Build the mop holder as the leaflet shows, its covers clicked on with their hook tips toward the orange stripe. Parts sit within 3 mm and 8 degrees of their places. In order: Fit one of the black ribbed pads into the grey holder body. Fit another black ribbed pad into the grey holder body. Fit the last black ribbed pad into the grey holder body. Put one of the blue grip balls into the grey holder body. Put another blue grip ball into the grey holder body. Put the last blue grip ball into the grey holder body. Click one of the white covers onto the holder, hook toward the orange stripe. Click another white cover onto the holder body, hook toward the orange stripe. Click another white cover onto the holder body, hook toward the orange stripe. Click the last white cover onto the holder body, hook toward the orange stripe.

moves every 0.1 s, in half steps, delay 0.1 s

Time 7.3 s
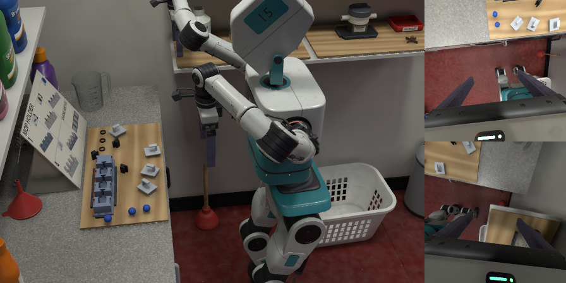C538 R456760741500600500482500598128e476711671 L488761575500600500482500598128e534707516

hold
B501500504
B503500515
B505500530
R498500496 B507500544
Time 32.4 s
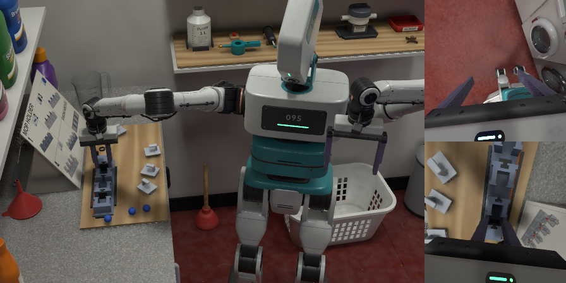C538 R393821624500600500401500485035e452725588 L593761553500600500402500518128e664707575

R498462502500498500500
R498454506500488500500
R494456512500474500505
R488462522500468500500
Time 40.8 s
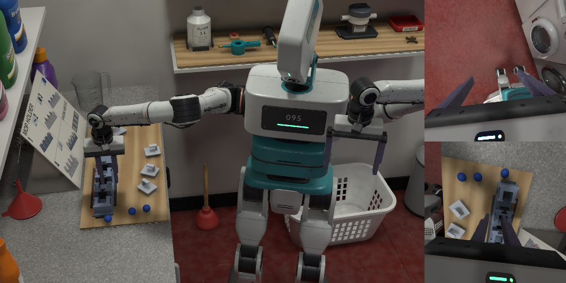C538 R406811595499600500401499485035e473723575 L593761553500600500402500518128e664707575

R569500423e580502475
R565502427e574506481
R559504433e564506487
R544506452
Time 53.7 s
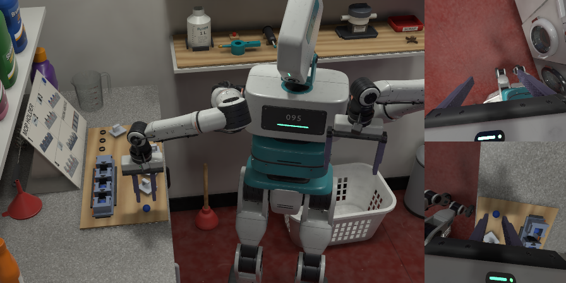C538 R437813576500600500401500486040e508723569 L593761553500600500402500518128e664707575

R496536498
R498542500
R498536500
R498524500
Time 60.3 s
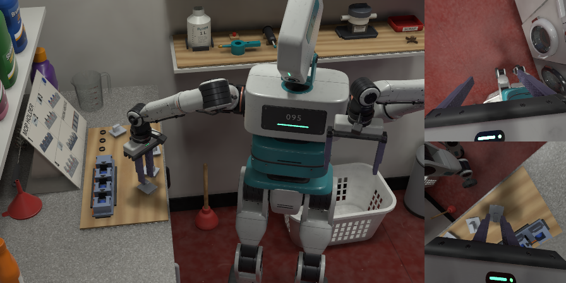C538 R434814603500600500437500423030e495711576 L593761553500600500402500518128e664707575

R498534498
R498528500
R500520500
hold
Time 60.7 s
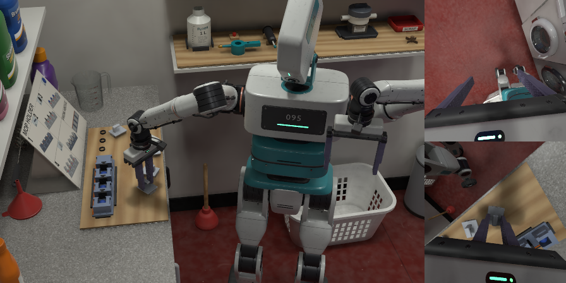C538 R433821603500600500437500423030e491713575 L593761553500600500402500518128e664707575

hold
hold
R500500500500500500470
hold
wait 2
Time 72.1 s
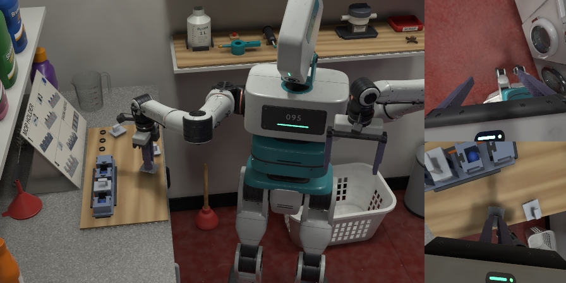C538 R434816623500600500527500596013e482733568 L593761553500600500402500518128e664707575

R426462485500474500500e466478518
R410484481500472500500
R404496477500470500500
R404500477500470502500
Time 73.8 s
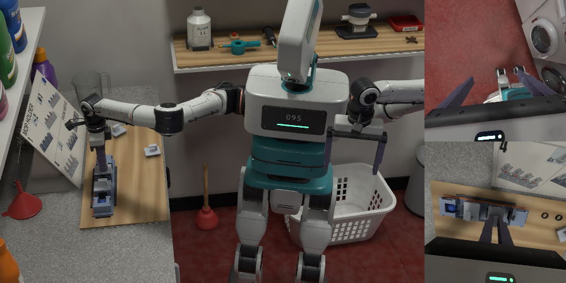C538 R395812614500600500485500599013e460733578 L593761553500600500402500518128e664707575

R500510500500502500500
hold
hold
R500504500
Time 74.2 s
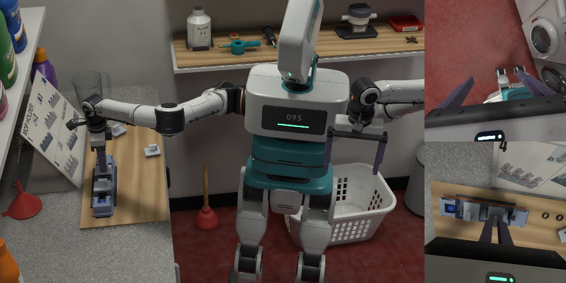C538 R395812614499600500486500599013e460733578 L593761553500600500402500518128e664707575

R500500500
R500498502
hold
R498500502
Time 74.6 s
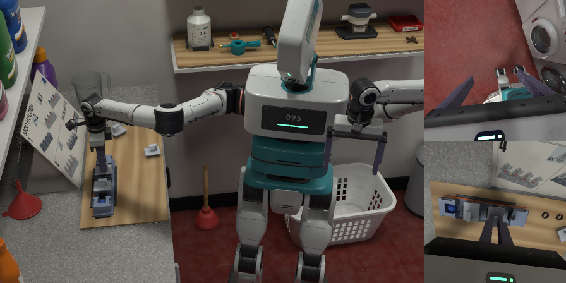C538 R395812614500600500486500599013e460733578 L593761553500600500402500518128e664707575

R498504500
R500508500
R500508500
hold
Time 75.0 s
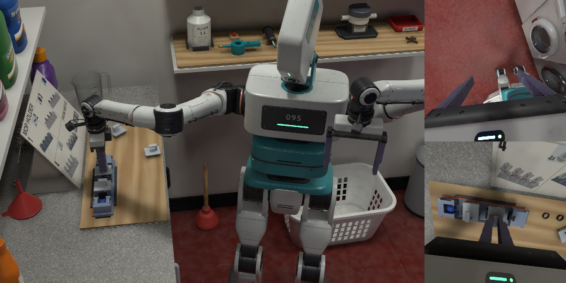C538 R395813615500600500486500599013e460734578 L593761553500600500402500518128e664707575

hold
hold
R500506500
R500512500
R500516500
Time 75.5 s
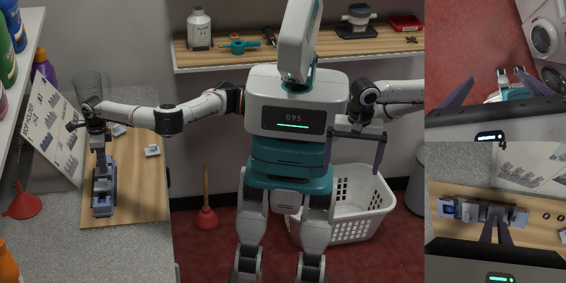C538 R395814615500600500486500599013e460734578 L593761553500600500402500518128e664707575

R500518500
R500522500
R500526500
R500526500
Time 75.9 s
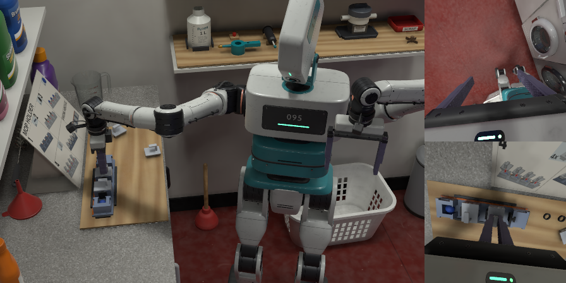C538 R395815615500600500486500599013e459735578 L594761553500600500402500518128e664707575

hold
R500518500
R500510500
R500502500
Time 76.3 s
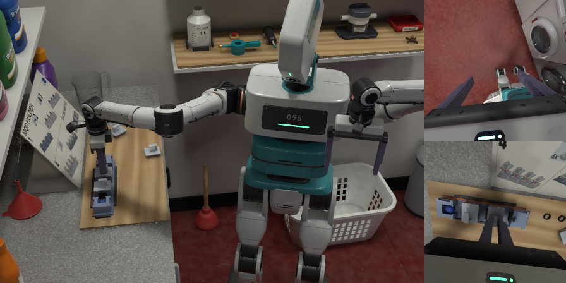C538 R395815615500600500486500599013e459735578 L594761553500600500402500518128e664707575

R500494500e502490502
hold
hold
hold
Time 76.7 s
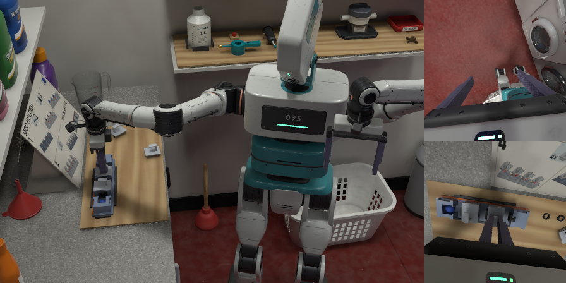C538 R395814615500600501486499599013e459734578 L593761553500600500402500518128e664707575

hold
R502500500
R502504500498500500511
R500504500
hold
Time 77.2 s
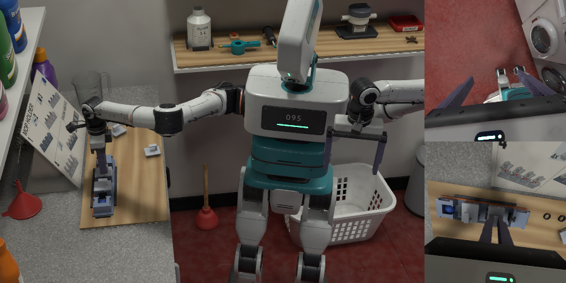C538 R395815615500600500486500599013e460734578 L593761553500600500402500518128e664707575

hold
hold
hold
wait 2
R500480500
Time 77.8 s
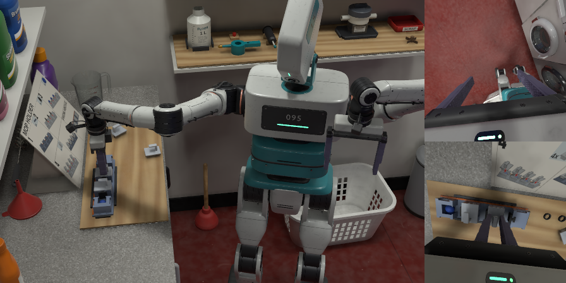C538 R395815615500600500486500599024e459734578 L593761553500600500402500518128e664707575

R502456502500498500506
R512434510500496500500
R526426526500496500500
R546444548500494500500
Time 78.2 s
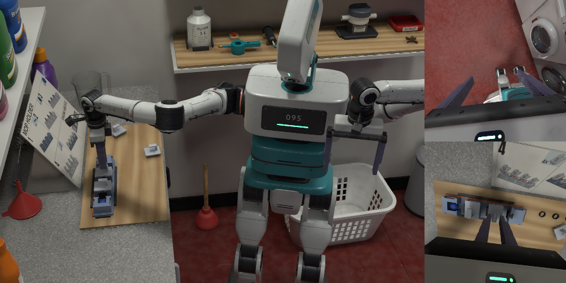C538 R396806616500600500484500599024e461730579 L593761553500600500402500518128e664707575

R565470565500494500500
R575490573502494498500e518470504
R577498575502494498500
R577500577502494498500
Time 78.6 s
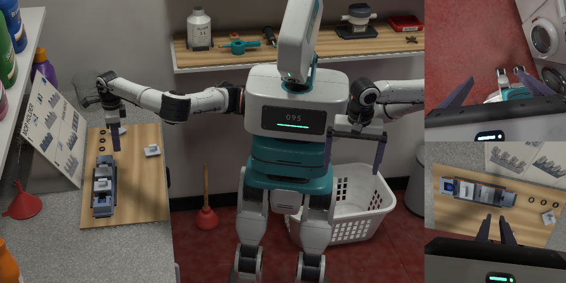C538 R409798629500600500480500598024e465722579 L593761553500600500402500518128e664707575

R577502577502494498500
R575510575502494500500
R571520571500496500500
R554546556502496498500
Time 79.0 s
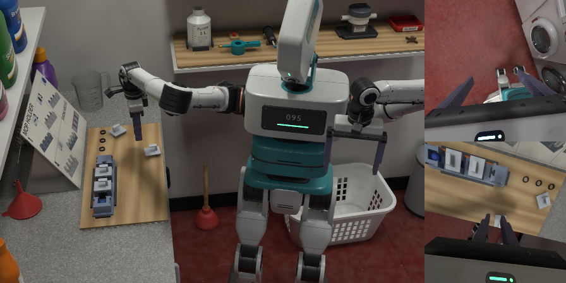C538 R426798645499600500476500597030e465717583 L593761553500600500402500518128e664707575

R534566538502496498500e466502524
R516562518502496498500e472504518
R506542506
R502520502
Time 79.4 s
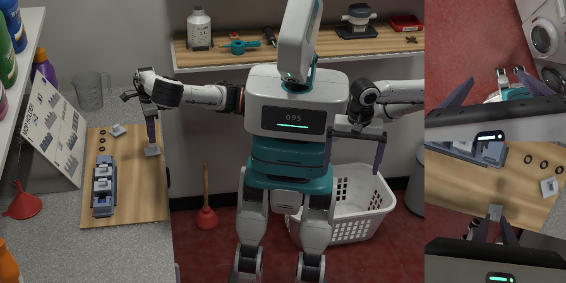C538 R434810654500600499473501596030e459716588 L593761553500600500402500518128e664707575

R500506500
hold
hold
R500510500
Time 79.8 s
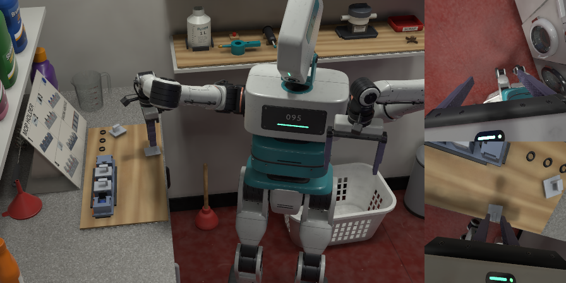C538 R434813654500600500473500596030e458717588 L593761553500600500402500518128e664707575

R500522498
R500532496500502500500
R500536498
R500528498
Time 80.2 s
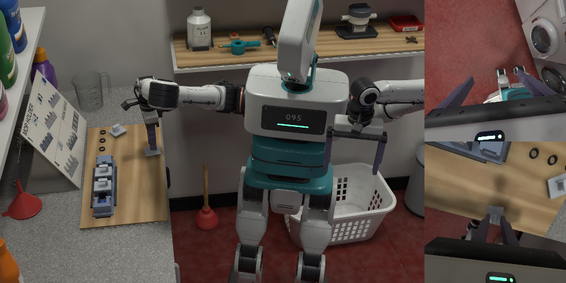C538 R434818653500600500473500596030e456718588 L593761553500600500402500518128e664707575

R500518500
R500510500
hold
hold
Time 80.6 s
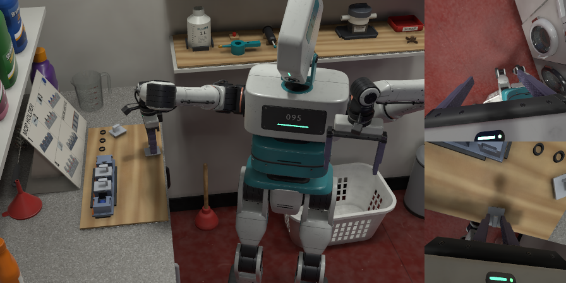C538 R434822653500600500473500596030e454720589 L593761553500600500402500518128e664707575

R500498500500500500470
hold
hold
hold
hold
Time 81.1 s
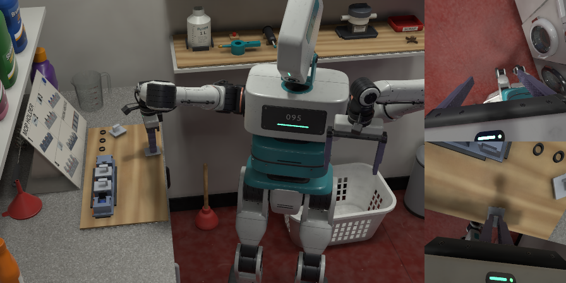C538 R434822653500600500473500596013e454720589 L593761553500600500402500518128e664707575

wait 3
R496480500500502500500
R490460496
R470448484500504500500
R448446474500506500500
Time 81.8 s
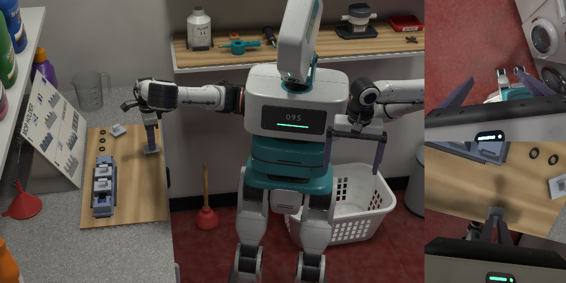C538 R433817653500600500474500597013e456719588 L593761553500600500402500518128e664707575

R424464463500508500500
R408486457500508500500
R404498455498508500500
R404502453498508502500
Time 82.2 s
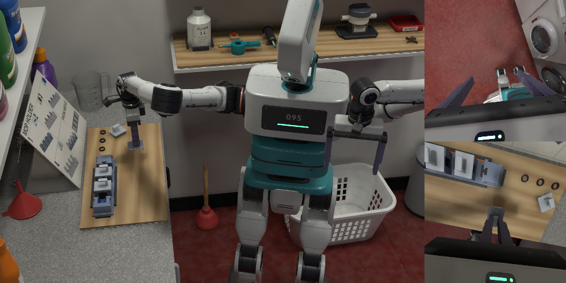C538 R418809645501600501480499598013e458721585 L593761553500600500402500518128e664707575

R408504455498506502500e476516512
R416504459498506502500
R436506471
R460510482500502502500
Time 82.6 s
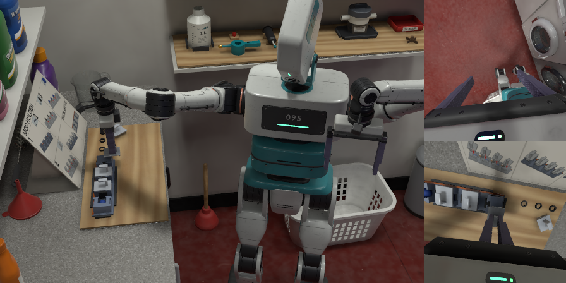C538 R398809636501600501485500599013e453726587 L593761553500600500402500518128e664707575

R480508492
hold
R500500500
hold
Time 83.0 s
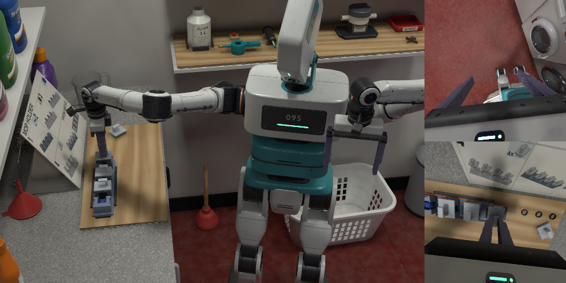C538 R392811633500600501486499599013e450728588 L593761553500600500402500518128e664707575

hold
R502502500
R504504500
R502506500
R500508500
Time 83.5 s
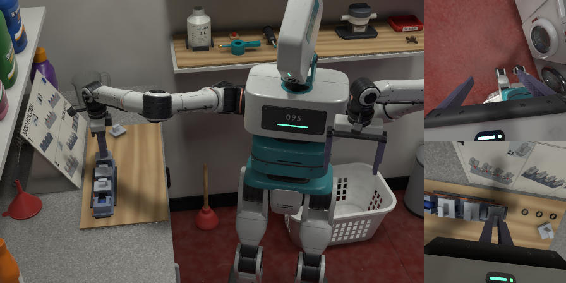C538 R393811633500600500486500599013e451728588 L593761553500600500402500518128e664707575

R500508500
R500508500
hold
hold
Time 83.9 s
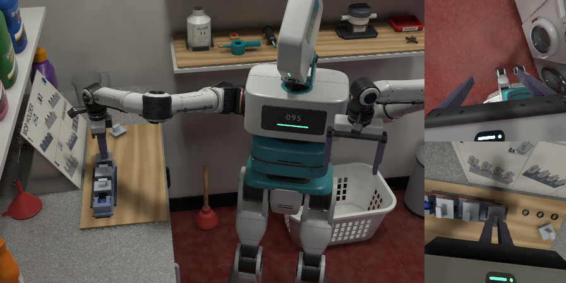C538 R393813633500600501486499599013e450728588 L593761553500600500402500518128e664707575

hold
R500506500
R500512500
R500516500
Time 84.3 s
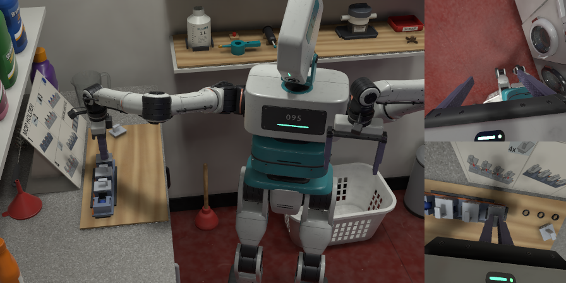C538 R393814633500600501486499599013e450729588 L593761553500600500402500518128e664707575

R500516500
R500520500
R500524500
R500524500
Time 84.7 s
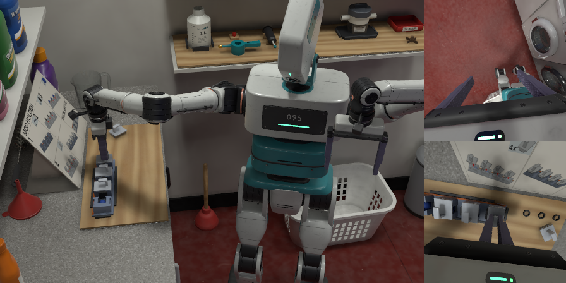C538 R393815633500600500486500599013e450729588 L594761553500600500402500518128e664707575

R500522500
R500516500
R500508500
R500500500
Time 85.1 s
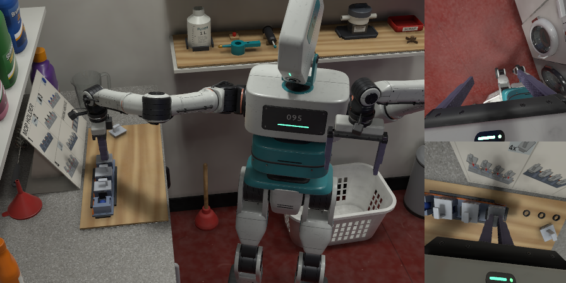C538 R393815633500600500486500599013e450729588 L594761553500600500402500518128e664707575

R500492500
hold
R502494498
hold
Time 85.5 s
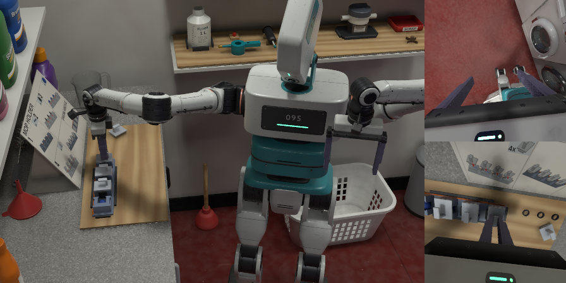C538 R393814633500600501486499599013e450729588 L593761553500600500402500518128e664707575

hold
R500502500
R500504500498500500511
R500504500
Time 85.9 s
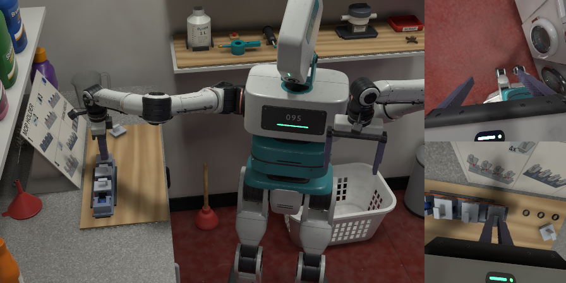C538 R393814633500600501486499599013e450729587 L593761553500600500402500518128e664707575

hold
hold
hold
hold
hold
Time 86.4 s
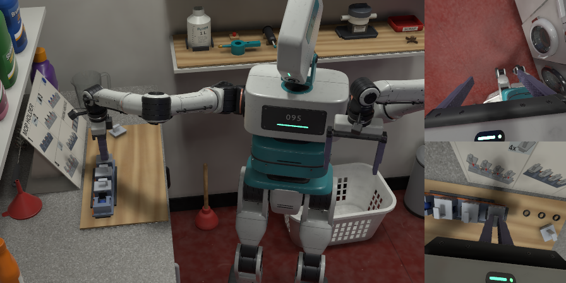C538 R393815633500600500486500599013e450729588 L593761553500600500402500518128e664707575

hold
hold
hold
R500480500
R500458502500500500506
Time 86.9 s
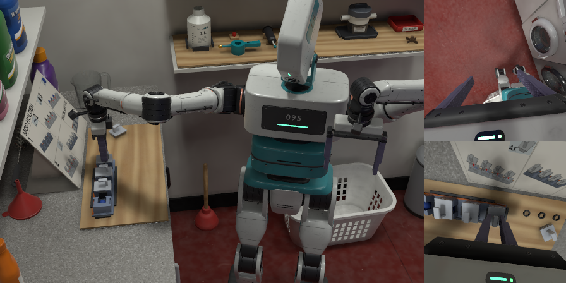C538 R393814633500600500486500599024e450729588 L593761553500600500402500518128e664707575

R502438512500492500500
R502430530500484500500
R502446558500478500500
R503468586500472498500e472468552
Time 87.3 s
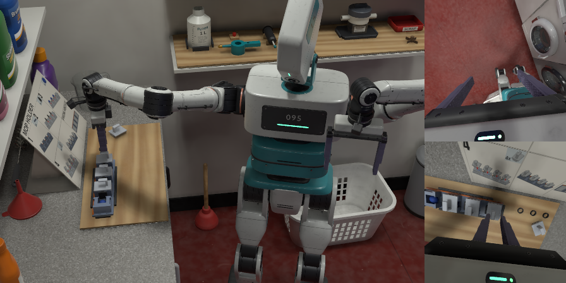C538 R393802636499600500480500598030e451724589 L593761553500600500402500518128e664707575

R503486600500470498500
R505498604500470500500
R505502604500470500500
R505502604502468500500
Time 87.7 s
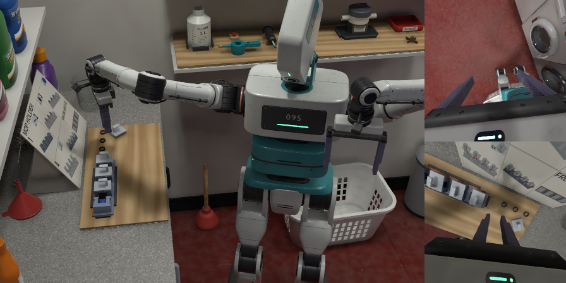C538 R394798654500600500461500592030e444719602 L593761553500600500402500518128e664707575

R505510602502468500500
R503522594500470500500
R503546570500472502500
R502566544502476502500
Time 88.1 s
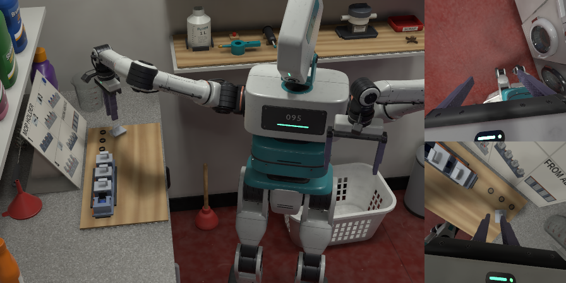C538 R395800679501600499438501579030e436719618 L593761553500600500402500518128e664707575

R500558518502484500500
R500540504502492500500
R500520500
hold
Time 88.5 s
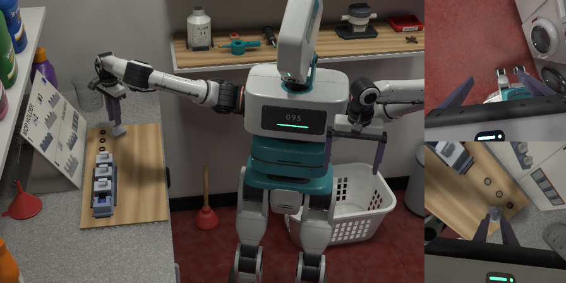C538 R395812685501600500428501570030e433722624 L593761553500600500402500518128e664707575

hold
hold
R500510500
R500522500
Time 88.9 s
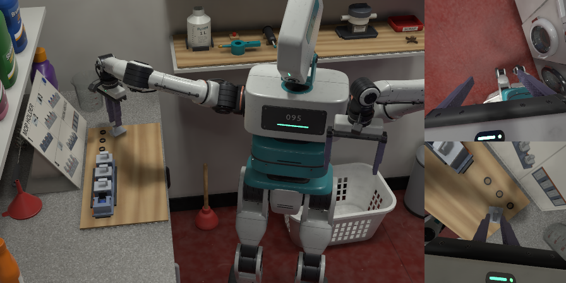C538 R395813685500600500428500570030e433723624 L593761553500600500402500518128e664707575

R500532500
R500534500e496504512
R500530500
R500520500
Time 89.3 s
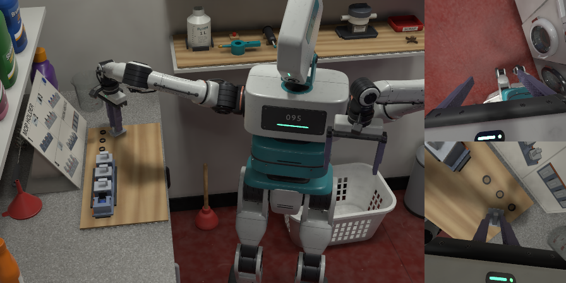C538 R395819685500600500428500570030e432724625 L593761553500600500402500518128e664707575

hold
R500502500
R500500500500502500470
hold
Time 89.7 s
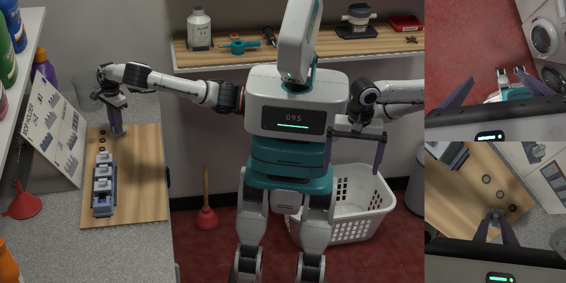C538 R395822685500600500429500570030e432725626 L593761553500600500402500518128e664707575

hold
hold
hold
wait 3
R500480500500492500500
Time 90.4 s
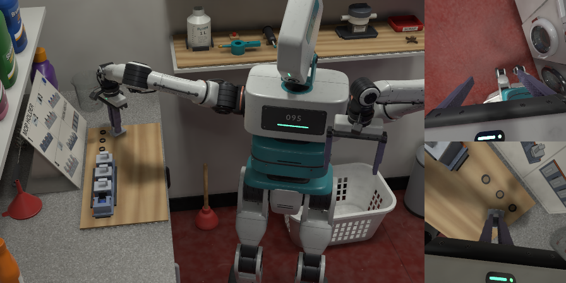C538 R395822685500600500429500571013e431725626 L593761553500600500402500518128e664707575

R500458500500484500500
R500434496500468500500
R500418488500454500500
R502422464500446500500
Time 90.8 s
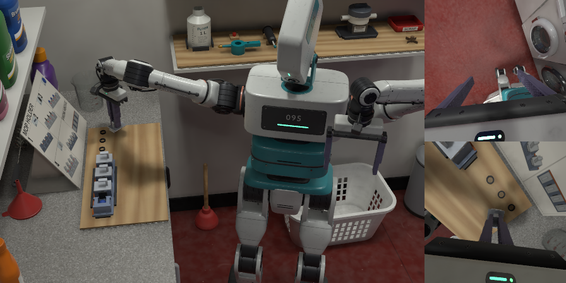C538 R395813684500600500420500560013e433721624 L593761553500600500402500518128e664707575

R503438438500444500500
R505464414500444500500
R507488402500444498500
R505498398500442498500
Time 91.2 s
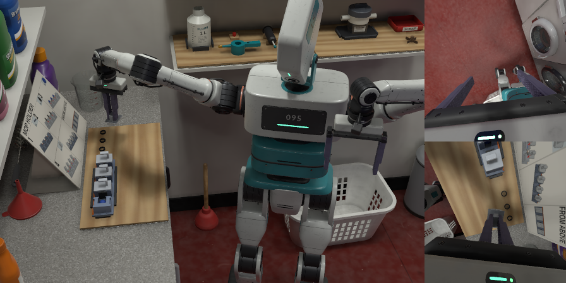C538 R396800672499600501403499522013e442712615 L593761553500600500402500518128e664707575

R505500396498442498500
R507500396498442498500e546476460
R505500396498442500500e546476466
R505500396498442500500e546482466
